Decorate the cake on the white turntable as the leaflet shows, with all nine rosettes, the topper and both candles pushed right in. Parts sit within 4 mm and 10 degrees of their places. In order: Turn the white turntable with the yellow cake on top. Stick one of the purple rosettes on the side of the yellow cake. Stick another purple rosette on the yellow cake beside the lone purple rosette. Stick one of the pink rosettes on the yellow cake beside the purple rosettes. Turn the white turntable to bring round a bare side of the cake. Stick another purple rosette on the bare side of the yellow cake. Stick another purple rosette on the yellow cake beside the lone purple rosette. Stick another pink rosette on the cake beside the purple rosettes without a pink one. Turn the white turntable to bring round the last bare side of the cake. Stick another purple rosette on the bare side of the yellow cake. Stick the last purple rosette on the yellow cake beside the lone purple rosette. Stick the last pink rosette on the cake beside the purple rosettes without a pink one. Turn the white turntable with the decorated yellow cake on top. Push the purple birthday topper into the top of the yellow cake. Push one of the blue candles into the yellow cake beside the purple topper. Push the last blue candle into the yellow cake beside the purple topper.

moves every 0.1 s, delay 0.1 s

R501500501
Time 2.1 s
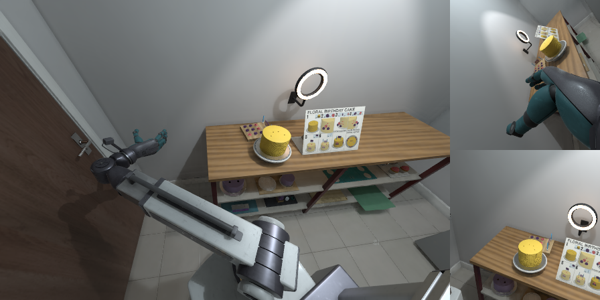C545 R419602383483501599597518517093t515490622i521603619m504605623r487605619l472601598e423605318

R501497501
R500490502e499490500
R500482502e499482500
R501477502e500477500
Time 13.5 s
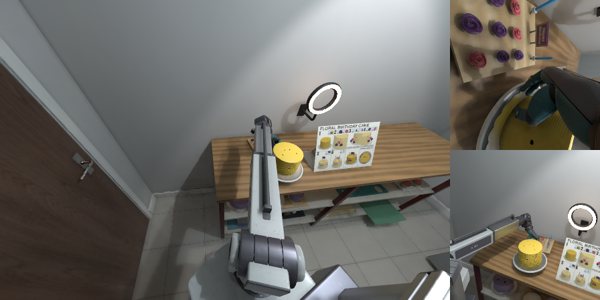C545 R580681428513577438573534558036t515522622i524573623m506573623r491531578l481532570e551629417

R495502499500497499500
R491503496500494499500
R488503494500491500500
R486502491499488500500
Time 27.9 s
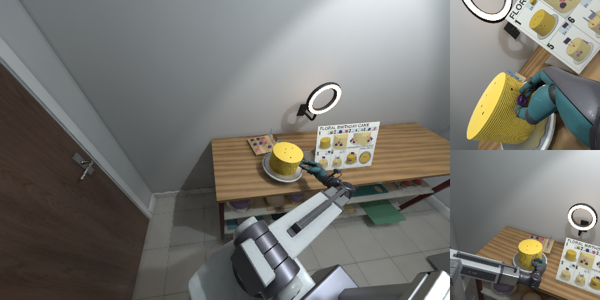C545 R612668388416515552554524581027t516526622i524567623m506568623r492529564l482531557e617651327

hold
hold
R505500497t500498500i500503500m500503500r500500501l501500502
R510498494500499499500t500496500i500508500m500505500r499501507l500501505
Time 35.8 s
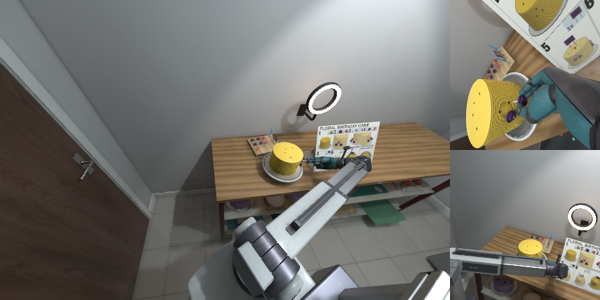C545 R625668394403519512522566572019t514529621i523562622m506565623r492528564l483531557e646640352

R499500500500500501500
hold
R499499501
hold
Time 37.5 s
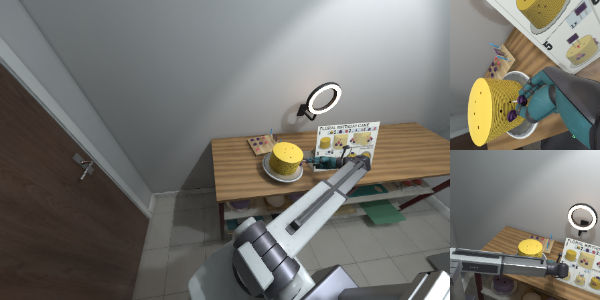C545 R624668394402519507519567572019t515529622i523562622m506565623r492528564l483531557e647639354

hold
hold
R498500501
hold
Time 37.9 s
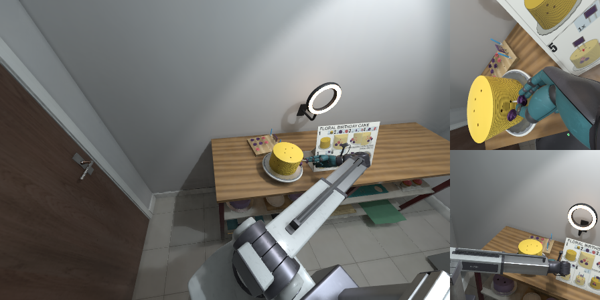C545 R624667395402521502516567572019t515529622i523562622m506565623r492528564l483531557e648638357

Rt500510497i500496500m499494498
hold
hold
Rt501511497i499496499m500493498
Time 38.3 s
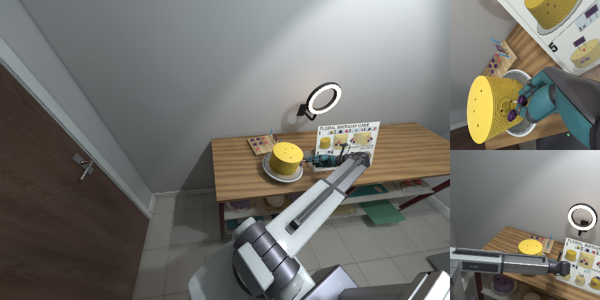C545 R624668395402521502516567572019t515529622i524561623m506565623r492528564l483531557e648638357

R497499501t500507498i500498499m500494498
R496500501r500501499l501500501
R496500501l501500502
Ri499498500
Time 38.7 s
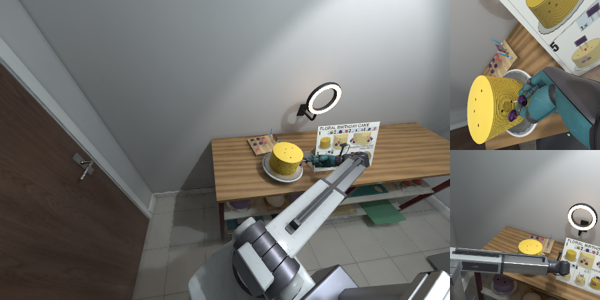C545 R623668395402521502516567572019t514529622i524561622m506565623r492529564l483531557e647638357

R497499501
R497499501
R497499501
R496500501
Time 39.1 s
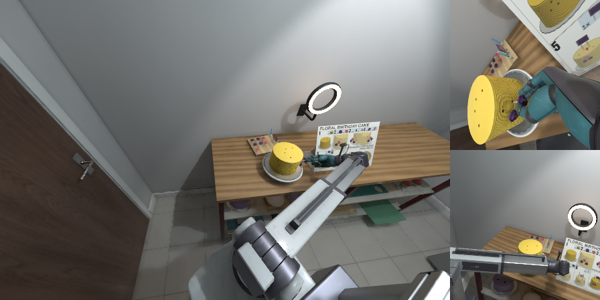C545 R622667395402521502516567572019t514529622i524561623m506565623r492529565l483531557e646638357

R495500501
R499499500t502509498i500497499
Rl501500500
hold
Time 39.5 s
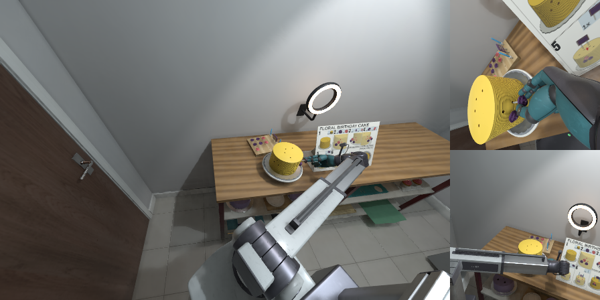C545 R622667395402521502516567572019t515529622i524561622m506565623r492529565l483531557e646638358

hold
hold
hold
R503500500t500507498i499498500
R506500499l501500501
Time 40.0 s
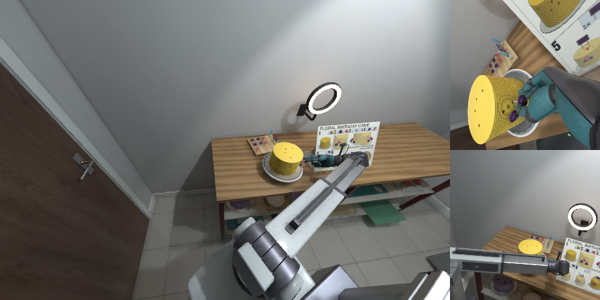C545 R622667395402521502516567572019t515529622i524561622m506565623r492529564l483531557e646638357

R504500499
hold
hold
hold
hold
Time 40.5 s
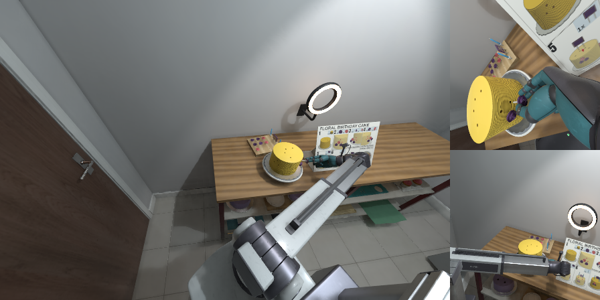C545 R624668395402521502516567572019t515529622i524561623m506565623r492529564l483531557e648638357

hold
R498499500500501499500
R497498499501504499500
R495498499501505499500
R495499500
R496499502
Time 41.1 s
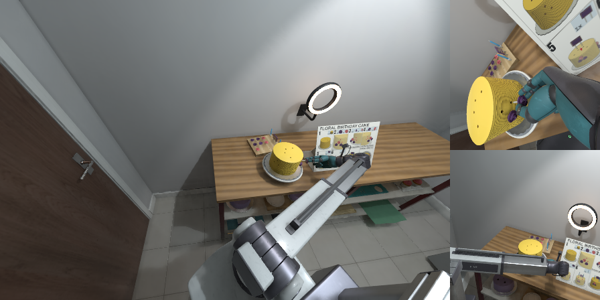C545 R623667395403522507520566572019t515529622i524561623m506565623r492529564l483531557e646638355

R497500502
R497500501
R497500501
R497499501
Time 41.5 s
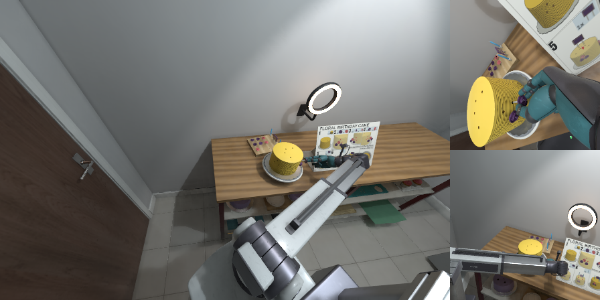C545 R622667395403522507520566572019t515529622i524561623m506565623r492529564l483531557e644638355

R496499501
R496500501
R496500501
R496500501
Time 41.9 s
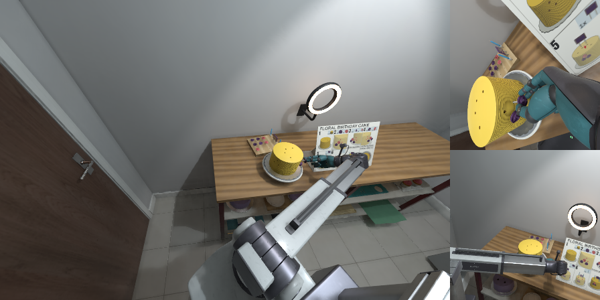C545 R621667395403522507520566572019t515529622i524561623m506565623r492529564l483531557e643638355

R494499502
R493499502t499508498l501500502
R493500502
R494500501
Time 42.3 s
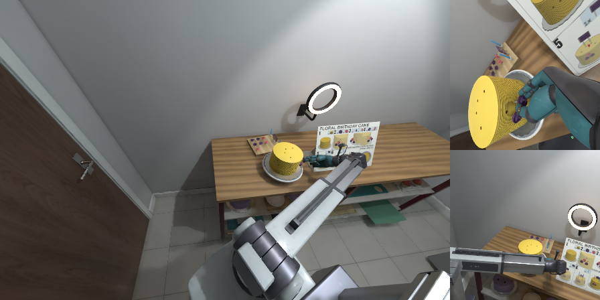C545 R619667396403522507520566572019t515529622i524561623m506565623r492529565l483531557e642638355

R494500501
R493500502
R493500502
R494499502
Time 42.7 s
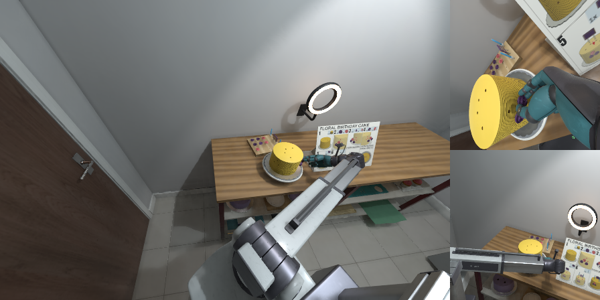C545 R617667396403522507520566572019t514528622i524561623m506565623r492529565l483531558e639638356

R495500502
R496500501
R497500501
R499500501t501510497i500497499l501500501
